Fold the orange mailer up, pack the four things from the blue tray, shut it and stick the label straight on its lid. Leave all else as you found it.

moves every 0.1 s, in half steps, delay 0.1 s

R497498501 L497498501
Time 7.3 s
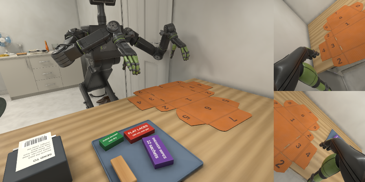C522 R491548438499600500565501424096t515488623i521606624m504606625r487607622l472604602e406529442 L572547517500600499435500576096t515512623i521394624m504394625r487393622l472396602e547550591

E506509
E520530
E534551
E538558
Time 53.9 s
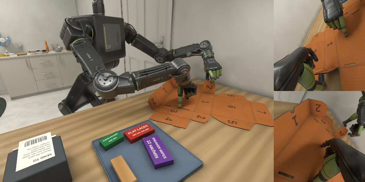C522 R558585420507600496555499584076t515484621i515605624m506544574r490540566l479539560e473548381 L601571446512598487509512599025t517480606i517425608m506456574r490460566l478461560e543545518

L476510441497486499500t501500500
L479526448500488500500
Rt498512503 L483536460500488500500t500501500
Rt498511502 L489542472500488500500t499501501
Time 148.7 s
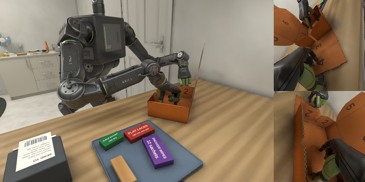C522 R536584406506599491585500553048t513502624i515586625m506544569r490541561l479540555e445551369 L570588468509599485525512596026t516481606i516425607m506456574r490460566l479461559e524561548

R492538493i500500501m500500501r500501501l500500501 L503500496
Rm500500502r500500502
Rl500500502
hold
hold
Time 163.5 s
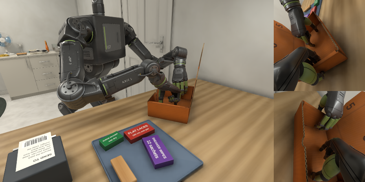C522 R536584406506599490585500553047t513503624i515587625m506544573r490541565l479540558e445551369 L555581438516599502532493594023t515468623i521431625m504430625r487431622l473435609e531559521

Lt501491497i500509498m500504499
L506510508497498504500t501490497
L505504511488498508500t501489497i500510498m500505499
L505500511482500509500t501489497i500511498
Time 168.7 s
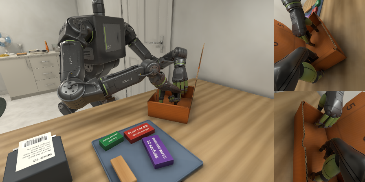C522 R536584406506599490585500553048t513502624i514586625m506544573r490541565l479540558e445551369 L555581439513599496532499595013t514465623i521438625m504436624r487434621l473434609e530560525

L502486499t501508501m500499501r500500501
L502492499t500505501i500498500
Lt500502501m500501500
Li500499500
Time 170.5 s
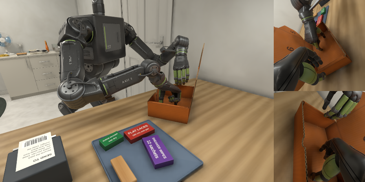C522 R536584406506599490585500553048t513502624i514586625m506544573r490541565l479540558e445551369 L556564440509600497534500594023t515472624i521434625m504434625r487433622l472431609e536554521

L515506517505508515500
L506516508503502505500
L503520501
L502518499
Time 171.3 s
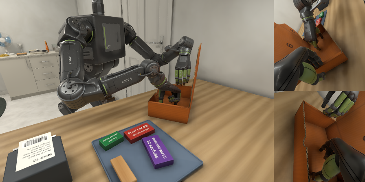C522 R536584406506599490585500552048t513503624i514587625m506544573r490541565l479540558e445551369 L557566443503600496537503593022t515472624i521436624m504435625r487433622l472431609e536554522

L506528504
Li500496502
hold
Li500495502
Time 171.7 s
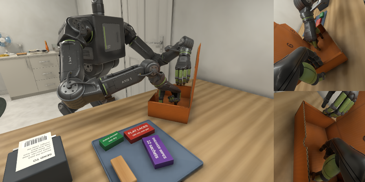C522 R536584406506599490585500552048t513503624i514587625m506544573r490541565l479540558e446551369 L557566443502600496537503593022t515472624i521436625m504434625r487433622l472431609e536554522

L506534504
L506538504i500494502
L504540505
L506542504i500493502
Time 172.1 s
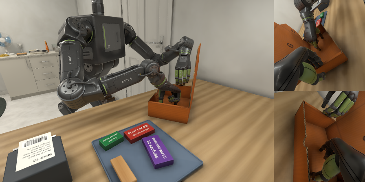C522 R536584406506599490585500552048t513503624i514587625m506544573r490541565l479540558e446551370 L557566443502600495537504593022t515472624i521437625m504435625r487433622l472431609e536554522

R496540495 Li500492503m500498500
L506544504
Li500491503
Li500490503
Li500488503m500501500
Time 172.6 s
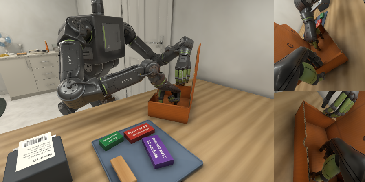C522 R536584406506599490585500552048t513503624i514587625m506544573r490541565l479540558e446551370 L557567442502600495537504593022t515472624i521438625m504434625r487433622l472431609e536554522

hold
L507540505i500487503
L507516505i500486503
L507490505t500506500i500480502m500495500r500495500l500495500
L507472505504496500500t500518500i500470499m500485500r500489500l500483500
L508460507500494504500t500529500i500472497m500478501r500472500l500477499
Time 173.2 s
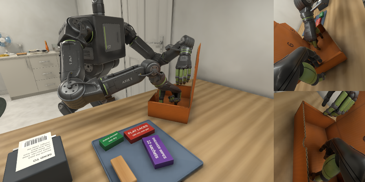C522 R536584406506599490585500553049t514501624i514585625m506544573r490541565l479540558e445551369 L558564444501600498536501593040t515478625i521417627m504429625r487429622l472425609e537553522

L516470515494486512500t500527500i500482498m500474500r500475500l500479497
L524484522492478520500i500494500m500481500r500480499l501488497
R493540495 L526492527492474524500m500489499l501494498
L526494525490474525500i500502501l500496499
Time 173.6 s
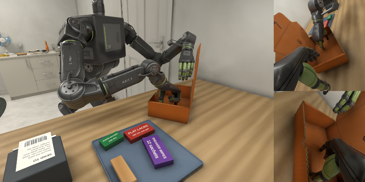C522 R536584406506599490585500553048t513502624i514586625m506544573r490541565l479540558e445551369 L561559449489599492522511597089t515505625i521400625m504403626r487402622l473403606e537553526

L527494524489474523500
L527496524489474523500i500501500
L528496522490474525500
L530498516492474524500l500501501
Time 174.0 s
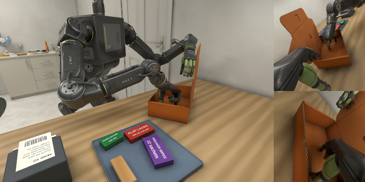C522 R536584406506599490585500553048t513502624i514586625m506544573r490541565l479540558e445551369 L566557454474594479499521598089t515505625i521402626m504402625r487401621l473402605e535555531

L532498511491474522500
L530500508489472523500l500499500
L530500503489474523500
L532500498490474525500
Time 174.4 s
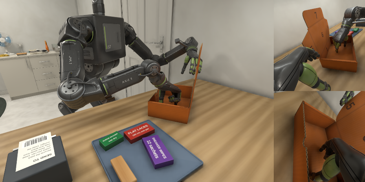C522 R536584406506599490585500553048t513502624i514586625m506544573r490541565l479540558e445551369 L572556456463586465475527593089t515505625i521402626m504402625r488401621l473402605e533557532

L531502491490474525500
L532504489491474522500
L533504486491474522500
L534504483489474523500
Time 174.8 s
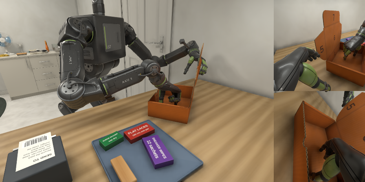C522 R536584406506599490585500553048t513502624i514586625m506544573r490541565l479540558e445551369 L579556454457575451453527584088t515505625i521404626m504402625r487401621l473401605e531559531

L533504482489474523500i500497499
L533506482492474524500
L533506482492474524500
L533504482489474523500
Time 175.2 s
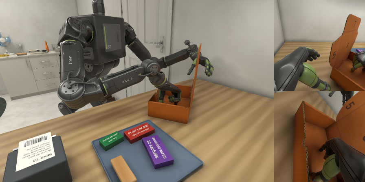C522 R536584406506599490585500553048t513502624i514586625m506544573r490541565l479540558e445551369 L586556450455563436433523570089t515505625i521401625m504402625r487401621l473401605e529561528

L532504483489474523500i500501500
L532504483491474522500
L532506483491472522500
L531504481489472523500
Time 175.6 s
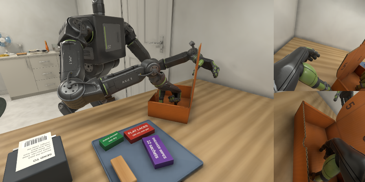C522 R536584406506599490585500553048t513502624i514586625m506544573r490541565l479540558e445551369 L593557447459549423417515553088t515505625i521402625m504402625r487401621l473401605e527562524

L529504482489474523500e494506496
L526506481491476522500e495506498
L518506478492478520500e494506496
L507504468493482517500e494504501
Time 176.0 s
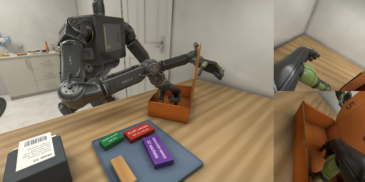C522 R536584406506599490585500553048t513502624i514586625m506544573r490541565l479540558e445551369 L599557442467536413407503536088t515505625i521402625m504402625r487401621l473401605e526564523

L493502459e498502505
L482500458e500500504
L486500471e499500503
hold
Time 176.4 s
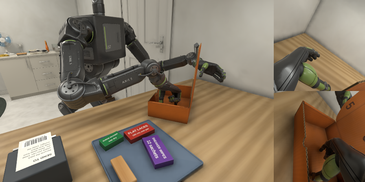C522 R536584406506599490585500553048t513502624i514586625m506544573r490541565l479540558e445551369 L596557435470534411405500532088t515505625i521402625m504402625r487401621l473401605e525564523

L501502497
hold
L497500499
L481502507
L460502515
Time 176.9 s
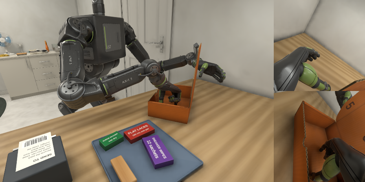C522 R536584406506599490585500553048t513502624i514586625m506544573r490541565l479540558e445551369 L595557435470534411405500532088t515505625i521402625m504402625r487401621l473401605e524565525

L450502511501498502500
L447500501501500502500
L448500485500504500500t501502499
L449502469500508500500t501505498
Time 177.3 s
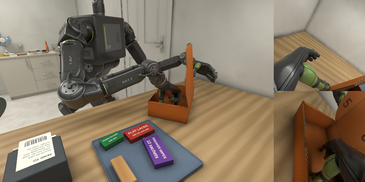C522 R536584406506599490585500553048t513502624i514586625m506544573r490541565l479540558e445551369 L584557438470534411405500532083t514500626i521402625m504402625r487401621l473401605e517570529

L455502453501510502500t502508498
L465500446501508502500t503508498e501500484
L478500451500494500500t504508499e500500491
L492502460500480500500t503505499e490504494
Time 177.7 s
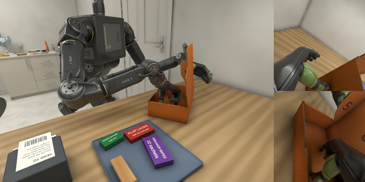C522 R536584406506599490585500553048t513502624i514586625m506544573r490541565l479540558e445551369 L576557430466534412407500536089t514506624i521402625m504402625r487401621l473401605e516570527

L500502467500476500500t503503500e488506488
L506500471500478500500t503500500e489506483
L511502472500480500500t502498501e492504479
L513502476500484500500t502496501e494502478
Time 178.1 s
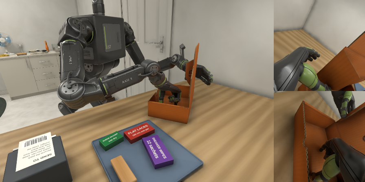C522 R536584406506599490585500553048t513502624i514586625m506544573r490541565l479540558e445551369 L576557424480534408402500521093t516510623i521402625m504402625r487401621l473401605e514571524

L512502483500490500500t501496502e500498487
L508502489500498500500t501495502e510496502
L496502506501510502500t501495501e521490530
L485502523503520501500t501494501
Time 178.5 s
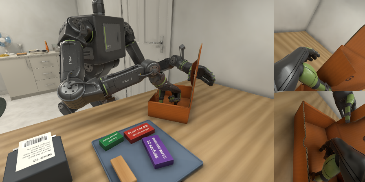C522 R536584406506599490585500553048t513502624i514586625m506544573r490541565l479540558e445551369 L577557421484534407401500517091t516508624i521402625m504402625r487401621l473401605e516570526

L488502526502524499500t500495501
L496502524500522500500t499496501
L502502523500520500500
L506502526500518500500
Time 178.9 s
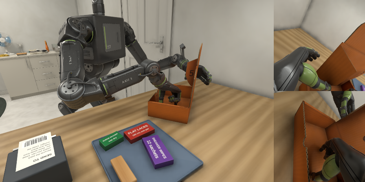C522 R536584406506599490585500553048t513502624i514586625m506544573r490541565l479540558e445551369 L574557428469534411406500533087t516504625i521402625m504402625r487401621l473401605e522566536

L515502540500506500500t499499500
L522500549500492500500
L517500534t499502499
L507502510501496502500
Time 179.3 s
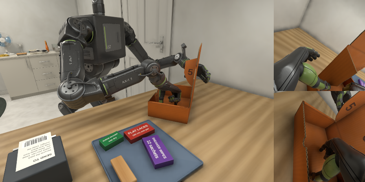C522 R536584406506599490585500553048t513502624i514586625m506544573r490541565l479540558e445551369 L577557437468534412406500535086t515502625i521402625m504402625r487401621l473401605e522564543

hold
Lt500501500
hold
hold
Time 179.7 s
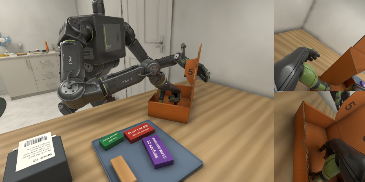C522 R536584406506599490585500553048t513502624i514586625m506544573r490541565l479540558e445551369 L577557437468534412406500534088t515505625i521402625m504402625r487401621l473401605e522564543

hold
L502502495
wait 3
R493510495 L496496515507506492500t500495500i500506500m500505500r500506500l500507503
R493478495 L489492537515514484500
R494434496 L481488549519516480500i500506500m500505500r500506500l500506503
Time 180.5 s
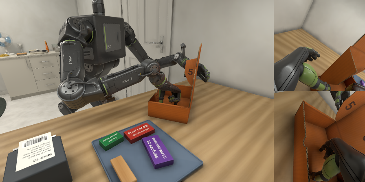C522 R535584406504599491585501553046t514505625i514588625m506544573r490541565l479540558e445550369 L577557440467539414407502537083t515502625i521405625m504404625r487404621l473404607e523562548

R490400498503500496500t501504500i501494501 L475484554520518477500t500496500i500504500m500505500r500504500
R482406486507500492500t500514499i501483499m500500498r500500498l500500499 L471484554520520477500t500496500r500503500
R479428470514502489500t500503500i500496500m500500501r500500501l500500501 L467488547520520477500t500494500i500504500m500502500
R476448454523502484500t500503500i500497500 L461492534522518476500t500498500i500501500m500501500
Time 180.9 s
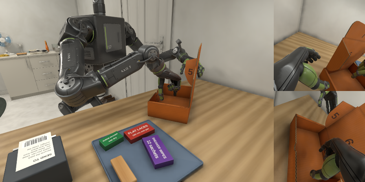C522 R533566403509599495585495552032t515514624i515577625m506544572r490541564l479540558e443544363 L571555452464557426414511550072t515497625i521410625m504410625r488409621l473409609e525555559

R475458443528502480500t500496500i500507500 L455496522522518476500t500494500i500504500m500503500
R472462438529504477500 L449498509520520477500t500501500i500499500m500501500
R471462436531504476500i500503500 L443500501520520477500
R474462437532504478500 L437502495522518476500
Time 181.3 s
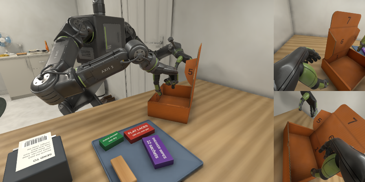C522 R528556392524596516584471547037t515511624i515582625m506544574r490541566l479539559e425540360 L561555456467574442425516564067t515494625i521412625m504411625r488410621l473409609e527551564

R477462438530504479500 L436504491523518478500
R486462444529504477500 L439504485521520479500
R500462453529504477500 L447506479520520477500
R515462462532504478500 L457508472520518477500
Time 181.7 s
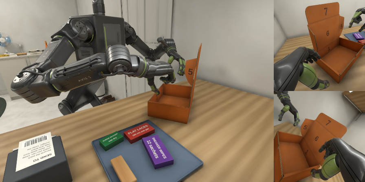C522 R526547380541584536578448534037t515511624i515583625m506544574r490541566l479539559e417541362 L548557454474588459438517576070t515496625i521411625m504411625r488410621l473409609e530550560

R529460468532504478500 L466508463520518477500
R540458472530504479500 L476510451522518476500
R546460476530504479500 L485512445522518476500
R548460479531504476500 L489512441520520477500
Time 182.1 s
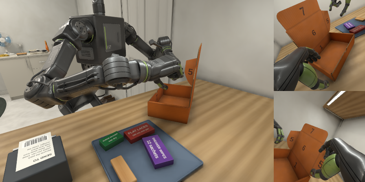C522 R533538373554566552568429518037t515511624i515583625m506544574r490541566l479539559e427549366 L542560445487596477452514586070t515496625i521411625m504411625r488410621l473409609e537550544

R548462484530504479500 L492512437520520477500
R544466494528506484500 L493514439520518477500
R538470506524508490500 L492516442520518477500
R533478526521510501500 L493522450518516478500
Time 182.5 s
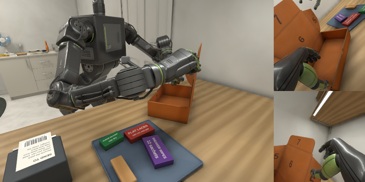C522 R544529370564544562558419498037t515511624i515583625m506544574r490541566l479539559e438554371 L541563432502600494467506594070t515496625i521411625m504411625r488410621l473409609e542547525

R526486541519510511500 L498530459516514479500
R513494531511506508500 L503552470510510488500
R503496514 L508570476
L510570488
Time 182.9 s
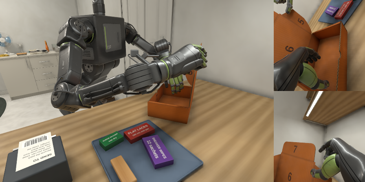C522 R549527376566541564562422486037t515511624i515583625m506544574r490541566l479540559e438554371 L542573423513599505476499597070t515496625i521411625m504411625r488410621l473409609e540548517

L507554497
L504528503
hold
hold
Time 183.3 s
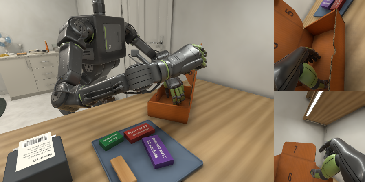C522 R549527376566541563562422486037t515511624i515583625m506544574r490541566l479540559e438554371 L543583422513599504476499597070t515496625i521411625m504411625r488410621l473409609e538551518

hold
hold
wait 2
R500498504 L498494505
L496494506
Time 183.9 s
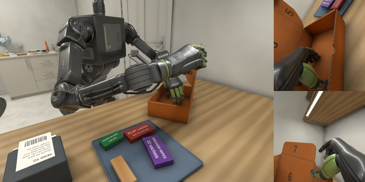C522 R549527376566541564561422486037t515511624i515583625m506544574r490541566l479540559e438555371 L543583422513599504476499597070t515496625i521411625m504411625r488410621l473409609e538551518

hold
hold
hold
L499502503
L499508503
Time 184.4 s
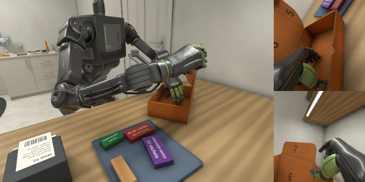C522 R549527376566541563561422486037t515511624i515583625m506544574r490541566l479540559e438555371 L543583422513599504476499597070t515496625i521411625m504411625r488410621l473409609e538551518

L499512503
L499514503
L500518504
R501498502 L500524504i501498501
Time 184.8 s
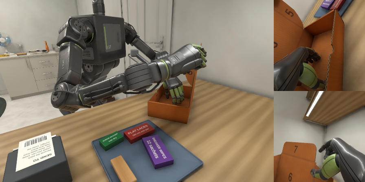C522 R549527376566541563561422486037t515511624i515583625m506544574r490541566l479539559e438555371 L543583422514599502476501597069t515496625i520412625m504411625r488410621l473409609e538552519

hold
L501526506i502496501
Li502495500
Lt501498500
R503500501 Li502494500
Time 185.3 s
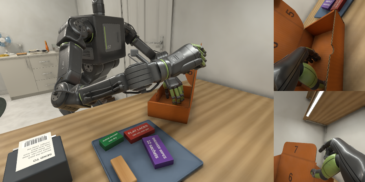C522 R549527376566541563561422486037t515511624i515583625m506544574r490541566l479539559e438555371 L543583422514599501476502597070t515497624i520413625m504411625r488410621l473409609e537552519

R506500513501500502500 L501528506i502493500
R511502528 L501532506
R515504535494498496500e507504505 L501534506t501497500i503492500
R517504539485492487500e521510512 L501536506
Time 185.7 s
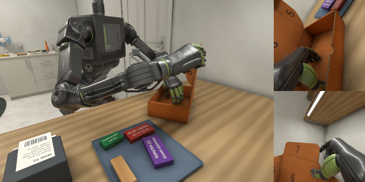C522 R550527381565541563561422488037t515511624i515583625m506544574r490541566l479539559e439555372 L543583422514599501476502597070t515497624i520413625m504411625r488410621l473409609e537552519

R512502525481488483500 L501538506i503491499
R505504506480486481500 Lt501496501i503491500
R502504499480486481500 Li503490500
R499504498480486481500 Li503490500
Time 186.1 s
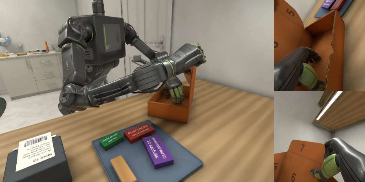C522 R551528384566541563549413506037t515511624i515583625m506544574r490541566l479539559e445557375 L543583422514599501476502597070t515497624i520414625m504411625r488410621l473409609e537552519

R496502497481488483500 Li503489499
R496500497484490485500 Lt501496501i503489499
R496500500485490487500 Lt501496501i504488499
R496500500485492487500t498500500 L500538504504500500500
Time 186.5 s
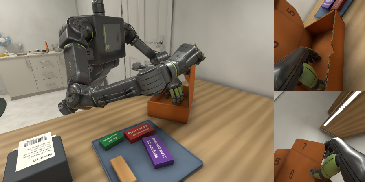C522 R550528384565541564537409521038t517511624i515583625m506544574r490541566l479539559e449557376 L543583422514599502476502597070t515496625i521413625m504411625r488410621l473409609e537552519

R495500498485492487500 Li504488499
R496500497485492487500t496500500 Lt501496500i502492499
R497500499484490485500t495500500 Lt502495500i499502500m500501500
R497500499486490485500t493500500 Lt502489500i498509501m500503500
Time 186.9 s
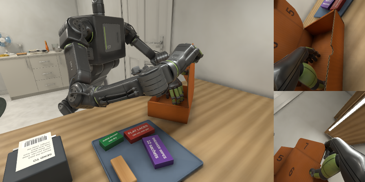C522 R548528384565542563525409533038t520510625i515583625m506544574r490541566l479539559e451556376 L543584421514599502476501597075t513498624i523404625m504411625r488410621l473409609e537552518

R497500499486492485500 Lt502484500i498513501m500504500
R497502499484492485500t490501499 L503538510t503485501i499512501
R497502499484490485500t489500499 Lt503487501i499511501m500501500
R497504499483490484500t487500499 L505538511t503490501i500509501m500498500
